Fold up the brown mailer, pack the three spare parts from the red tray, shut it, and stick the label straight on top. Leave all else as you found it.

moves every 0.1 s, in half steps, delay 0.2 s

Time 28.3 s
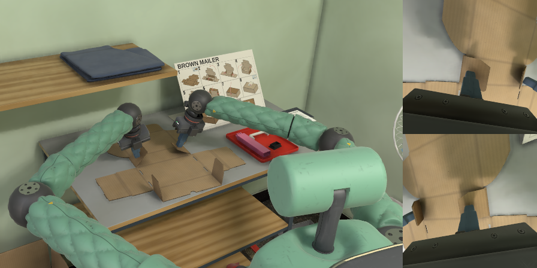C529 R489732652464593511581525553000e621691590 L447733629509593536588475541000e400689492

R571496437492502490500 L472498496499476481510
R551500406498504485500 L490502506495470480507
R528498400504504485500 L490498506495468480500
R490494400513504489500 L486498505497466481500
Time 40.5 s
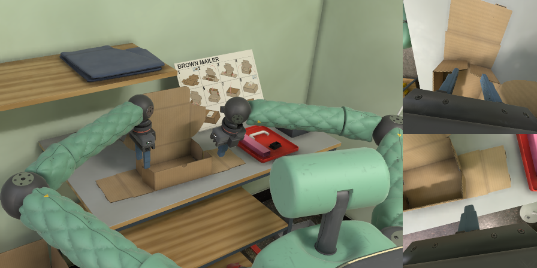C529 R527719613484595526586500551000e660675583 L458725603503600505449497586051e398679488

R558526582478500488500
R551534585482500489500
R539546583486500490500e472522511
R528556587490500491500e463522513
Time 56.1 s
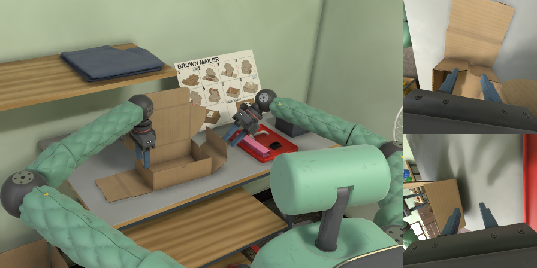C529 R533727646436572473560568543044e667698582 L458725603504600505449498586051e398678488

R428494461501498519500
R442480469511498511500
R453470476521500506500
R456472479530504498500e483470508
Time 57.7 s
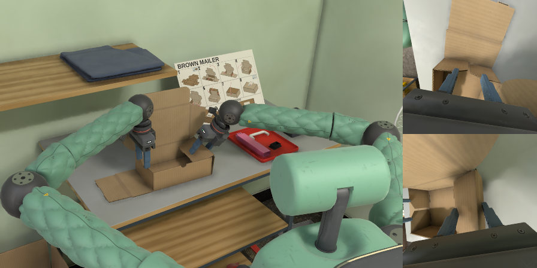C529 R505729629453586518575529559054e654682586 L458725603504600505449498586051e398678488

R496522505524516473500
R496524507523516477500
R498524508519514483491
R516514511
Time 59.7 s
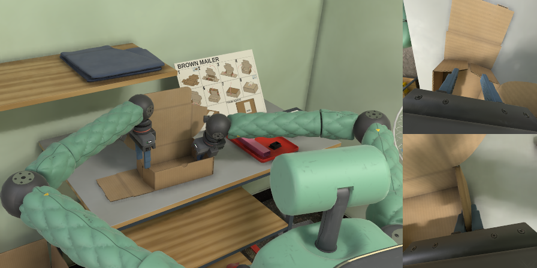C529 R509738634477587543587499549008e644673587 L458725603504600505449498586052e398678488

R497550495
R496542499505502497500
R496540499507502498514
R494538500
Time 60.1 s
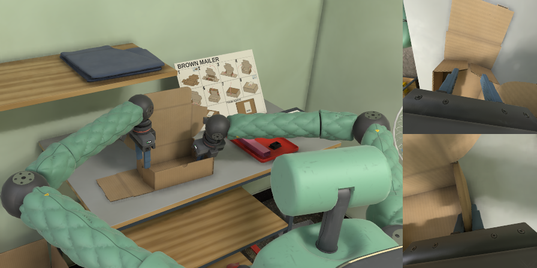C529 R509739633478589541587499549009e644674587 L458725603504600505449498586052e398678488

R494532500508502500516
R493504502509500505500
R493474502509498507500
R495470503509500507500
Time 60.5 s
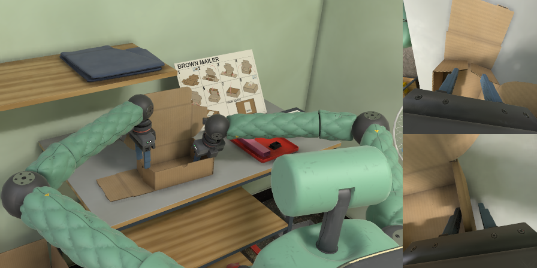C529 R509740633479590539587499549039e643674587 L458725603504600505449498586052e398678488

R498480499
hold
R501494498502500501500
hold
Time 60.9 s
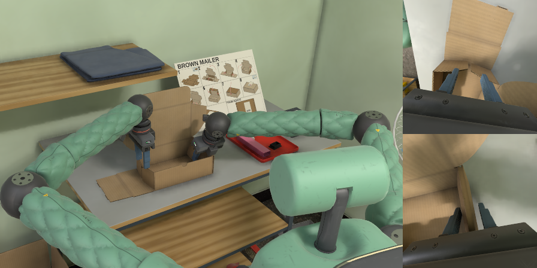C529 R508736633476588542587500550040e644674587 L458725603504600504449498586051e398678488

hold
hold
R502498499500500500460
hold
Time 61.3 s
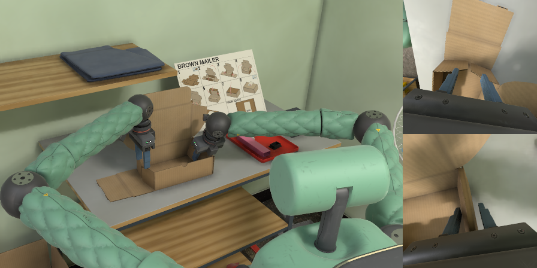C529 R508736633476587542587500550040e645673587 L458725603504600504449498586051e398678488

R501498498
hold
hold
R498506499500500500500
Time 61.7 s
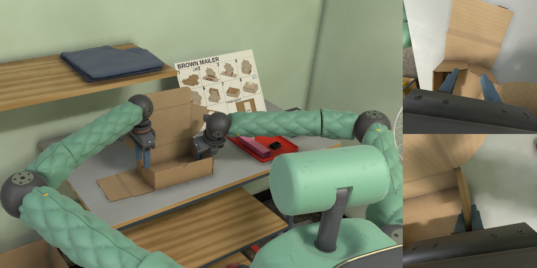C529 R508736633476587542587499550008e645673587 L458725603504600504449498586051e398678488

R501520502502500499497
R503530503503502497500
R503538503
R501552502501502496508e482520505
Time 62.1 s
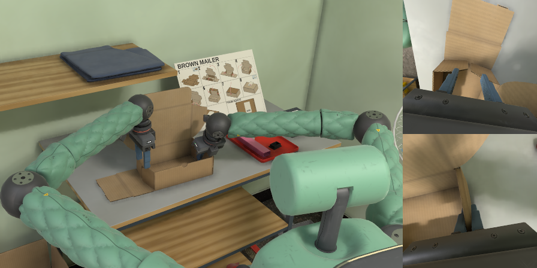C529 R508737634476587543587499550008e645674587 L458725603504600505449498586051e398678488

R501566502
R501554504
R500550506507500498515
hold
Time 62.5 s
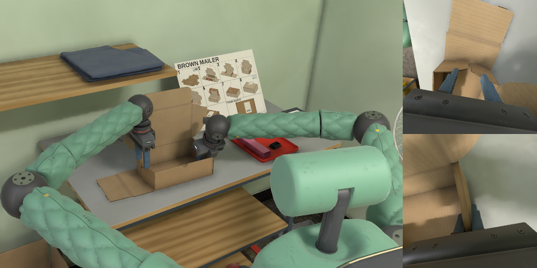C529 R509740633478589540587499550009e644674587 L458725603504600505449498586052e398678488

R500544508510502501516
R498516508509500505500
R498480508508498508500
R498468508
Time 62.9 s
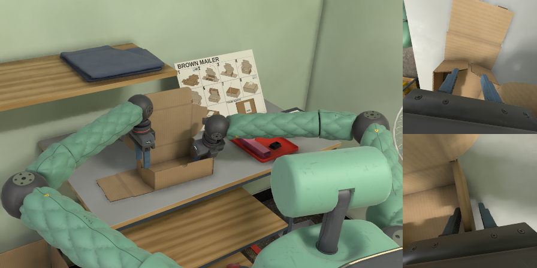C529 R509740633479590539587498550040e643674587 L458725603504600504449498586052e398679489

R499476504507500506500
R501488498
hold
hold
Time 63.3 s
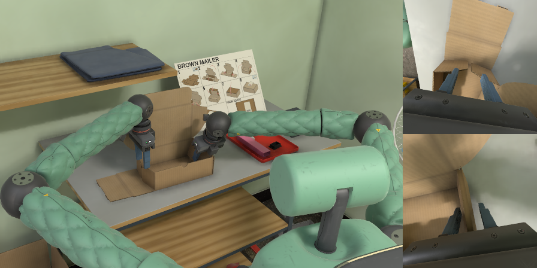C529 R508736634476588541586500551040e645673587 L458725603504600504448499586052e398678488

R501498498500500500460
hold
hold
hold
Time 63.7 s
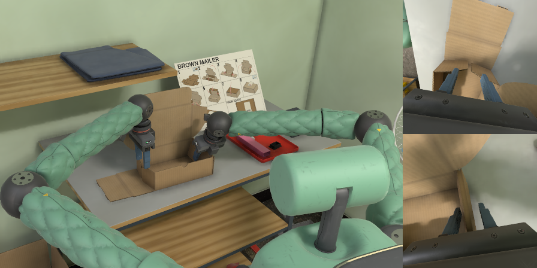C529 R508736634475588541586501551040e645673587 L458725603504600504448498586052e398678488

hold
hold
hold
R502508499501500498500 L502514499
R503522497503504497508 L502510499
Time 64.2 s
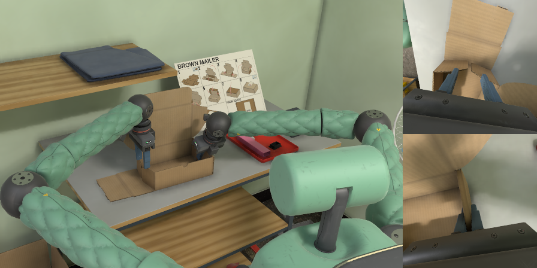C529 R508736634476588542587500550008e645673587 L458725603504600504449498586052e398678488

R503532497 L501508498
R503540497
R502540499
R502548499
R500548500505502497500
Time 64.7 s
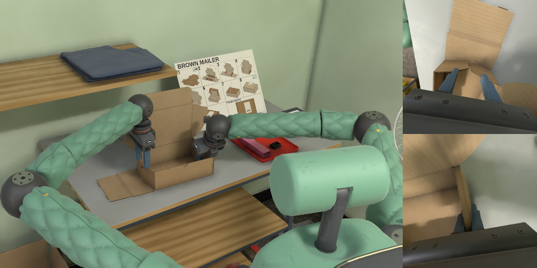C529 R509738634477587543587499549009e645674587 L458725603504600504449499586052e398678488

hold
hold
hold
hold
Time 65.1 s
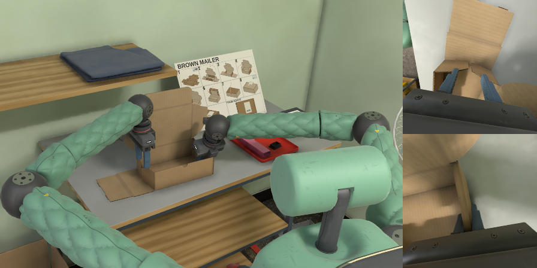C529 R509740633479589540587499549010e643675587 L458725603504600504449498586052e398678488

hold
hold
hold
R499540504510502501510
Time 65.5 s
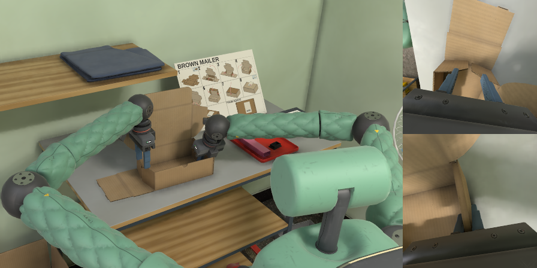C529 R509740633479589540587499549009e643675587 L458725603504600504449499586052e398678488

hold
hold
R497538503
R497538503
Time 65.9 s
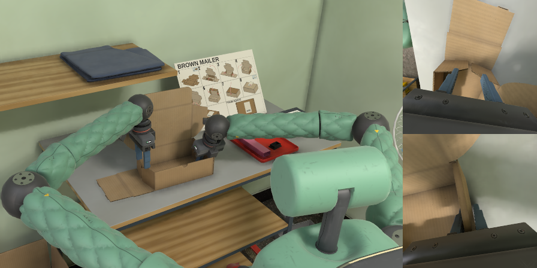C529 R509740633479589540587499549019e643675587 L458725603504600504449499586052e398678488

R497538503512502503491
hold
hold
hold
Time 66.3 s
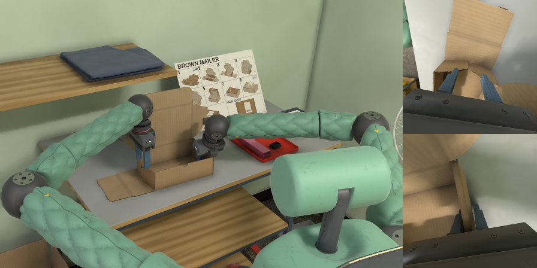C529 R509740633479590539587499549019e643675587 L458725603504600504449499586052e398678488

hold
R497538503512502503514
hold
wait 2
R497522503512502503516
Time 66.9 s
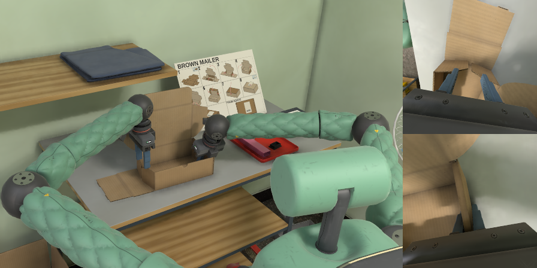C529 R509740633479590539587499549023e643675587 L458725603504600504449499586052e398678488

R497488503509500507500
R497468503508498508500
R499470502
R501484498
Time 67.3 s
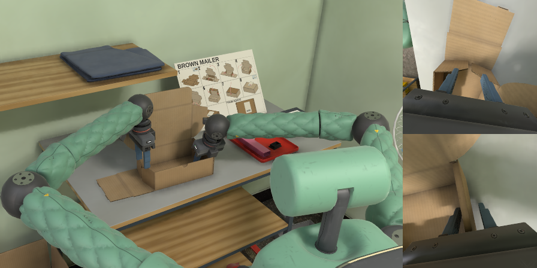C529 R509739633478589539587500550040e644675587 L458725603504600504449499586052e398678488

hold
hold
hold
hold
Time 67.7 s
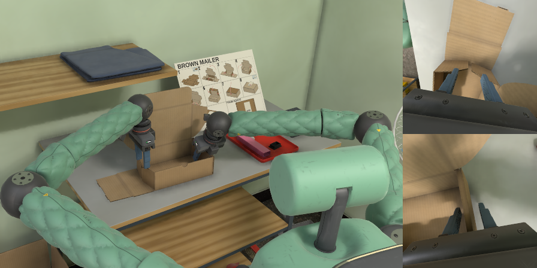C529 R508736634476588542586500550040e645673587 L458725603504600504449499586052e398678488

R502498499
hold
hold
hold
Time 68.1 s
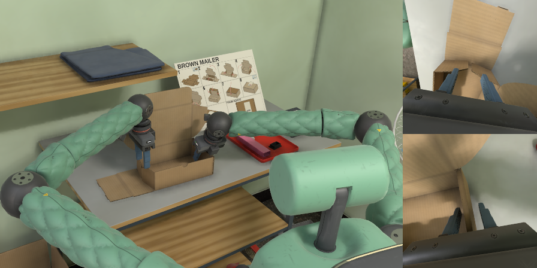C529 R509736634476587542587500550040e646673587 L458725603504600504449499586052e398678488

R501500496500502500467
R503500497 L504508501
R502498499 L515508506
L526504511502502501484
L520478503504506499500
L507452490507510498480
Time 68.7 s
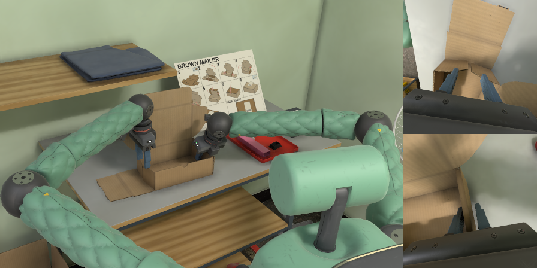C529 R509736633476587542587500549015e646673587 L459725603504600504449499586052e398678489

L493452481505520497500
R501498496500500500497 L485480479500532500495e496496493
R501498498500500500504e489502503 L478498481499538504500e496502493
L476500481499538504496
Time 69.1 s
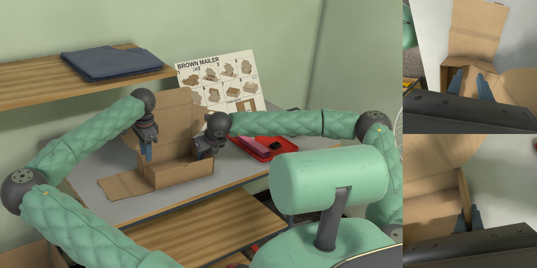C529 R509736633476587542587500549009e646673587 L460718602506600506456497590032e398676488

L475502479499538504500
L475502479499536504496
L475502479497536503500
L475502479496538505496
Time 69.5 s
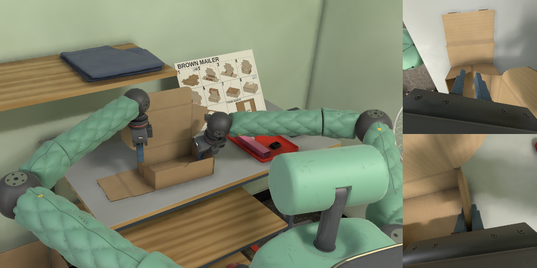C529 R509736634476588542587500549009e646672586 L455718599505600504483497599023e395676484

L476502481498538506500
L474502480499538504495e495508495
L474504480497536503500e495508495
L474508482497538503500e495510495
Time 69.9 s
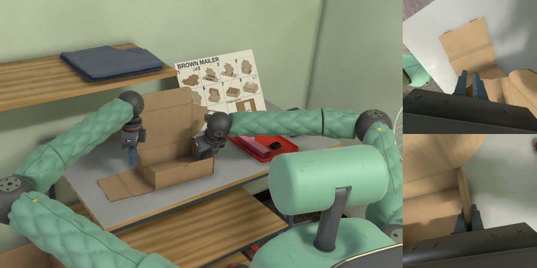C529 R509736633476588542587500549009e646672587 L450719594502600502511498599015e393677480

L470516481499538502500e492514490
L462524479500538500500
L458530478500536500500
L460534481500538500503
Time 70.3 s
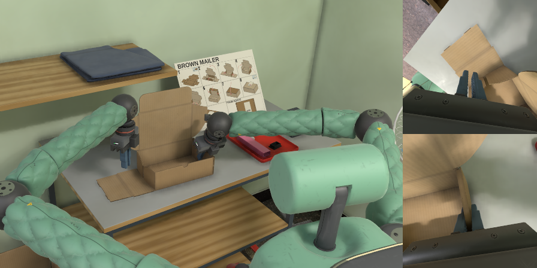C529 R509736633476588542587500549009e646672587 L443722591500600500538500592009e390678476

L460536481499538502503
L460536481499538502491
L459534482500536500500
L459534482500538500500e491516481
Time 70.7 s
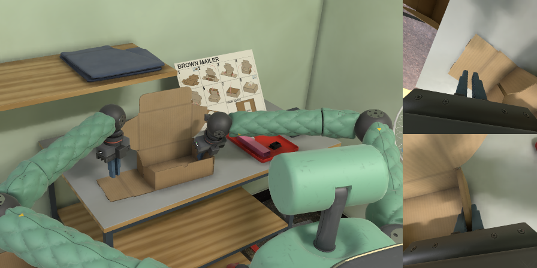C529 R509736633476587542587500549009e646672587 L434729587500600500563500578012e386683469

L460534481500538500500
L464530482500534500500
L478520490500522500500
L493504496
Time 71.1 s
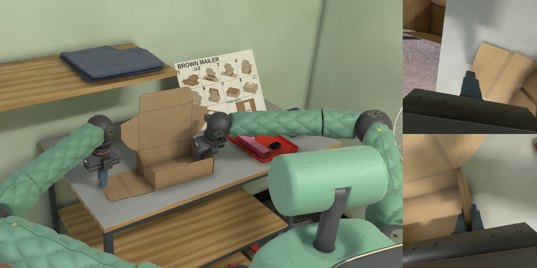C529 R509736633476587542587500549009e646673586 L426737583500600500580500560000e383686463

hold
hold
L505508504
L510516509
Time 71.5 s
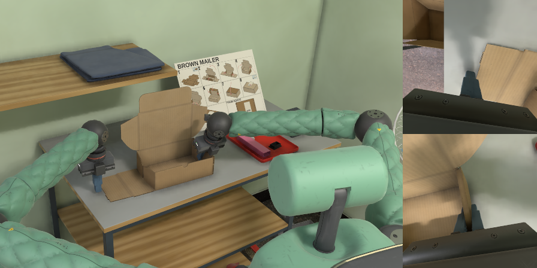C529 R509736633476588542587500549009e646673586 L422740581500600500587500549000e382687461

L514514510
L515500506
L513486504503502497500
L512470503504502493500
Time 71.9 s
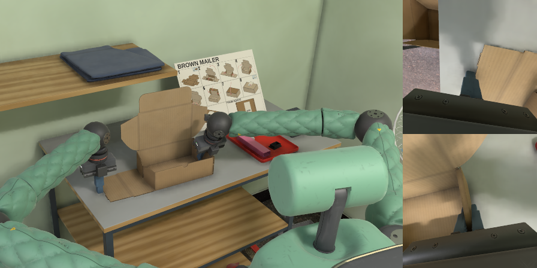C529 R509736633476587542587500549009e646673587 L423742583500600500587500549000e383688462

L515454506507500490500
L524446511508500488500
L531448515508500486500e506494514
L539454517508500486500
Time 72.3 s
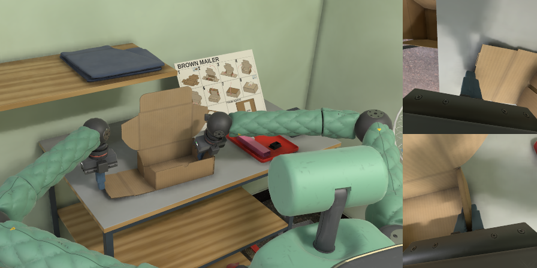C529 R509736634477587542587499549009e646672586 L425738584504600502587496549000e383688462

L544464521508500488500
L540474519505502489500
L497490495505502491500
L452506470507500491500
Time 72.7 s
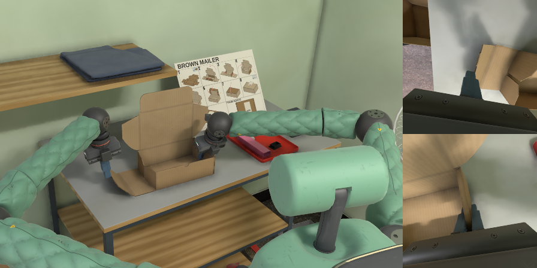C529 R510736634477587542587499549009e646672586 L430728587512599507586486549000e384685464

L440530463508500488500e478530446
L458550472509500484500e481534455
L483558487508500486500
L499556498508500488500
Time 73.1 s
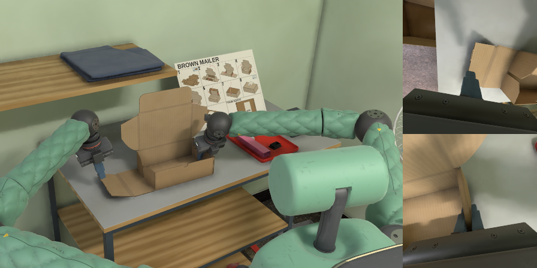C529 R509736633476588542587500549009e646672587 L424730584520597511585477548000e380689456

L508530502
hold
hold
L502496499
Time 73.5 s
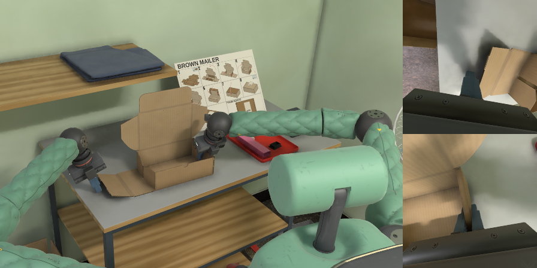C529 R509736633476588542587500549009e646673586 L422741582528595515583468546000e379695450

L504498501501500498500
L517502507503500497500
L532498513505498495500
L543466518508498492500
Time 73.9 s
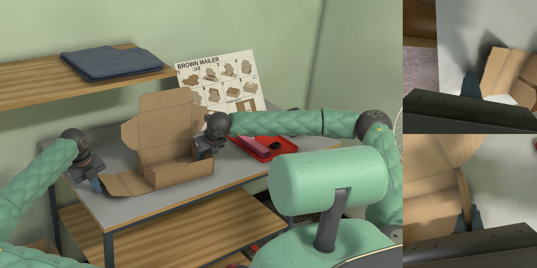C529 R509736633476587542587500549009e646673587 L422741582528595516583468546000e378695450

L546434523515500492500
L549434526522502494500e505494514
L547456525527502493540
L535480522530504490500
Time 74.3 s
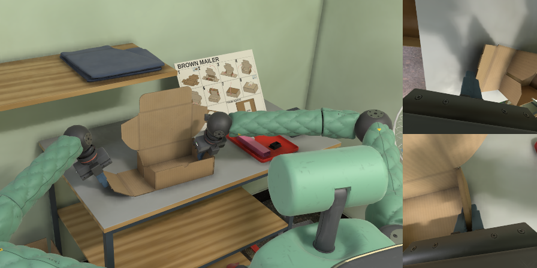C529 R509736634476587542587500549009e646672586 L428737585533592520580462545000e379695452

L522494519529504485500
L512496510520502489500
hold
hold
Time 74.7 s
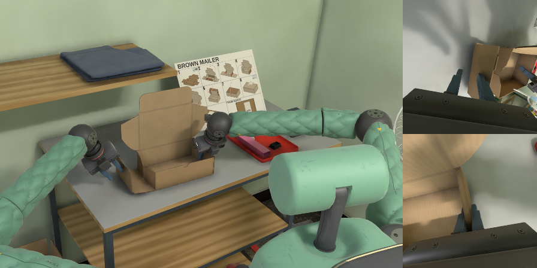C529 R509736633476587542587500549009e646672587 L436730591539584537578449535034e378698449

L504498501
hold
hold
hold
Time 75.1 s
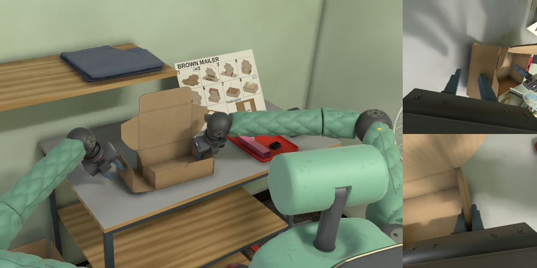C529 R509736633476587542587500549009e646672587 L437730592542580542577444531040e378699448

L506482500495504486493
L508468500493506473489
L508464500490504468500
L507466496488500470500
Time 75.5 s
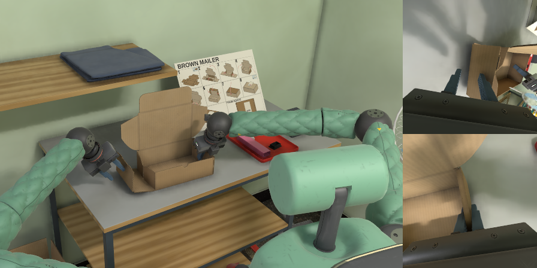C529 R509736633476587542587500549009e646672587 L437729592546579541575441531040e378699448

L505476497491500479500
hold
L504494499
hold
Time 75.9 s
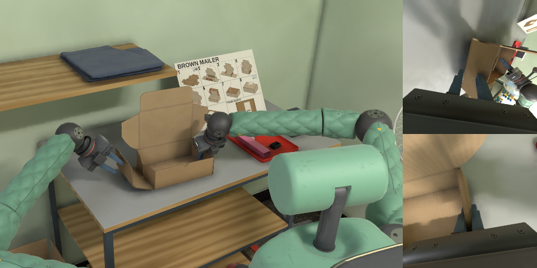C529 R509736633475587542587501549009e646672587 L438723592562571534562430535029e379702450

hold
hold
L515514504511500484533e502530499
L530528510519498468540
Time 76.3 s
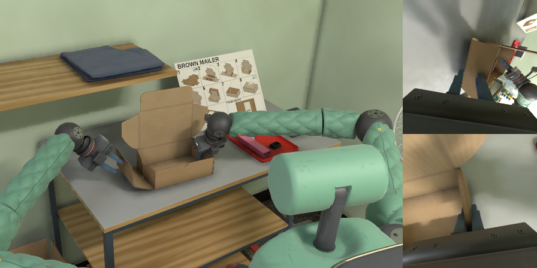C529 R509736633475587542587501549009e646672587 L438723592562571534562429535029e379702450

L539532517525498463540
L546522527527500468540
L549504532523502486500
L549490532515500504492e515512542
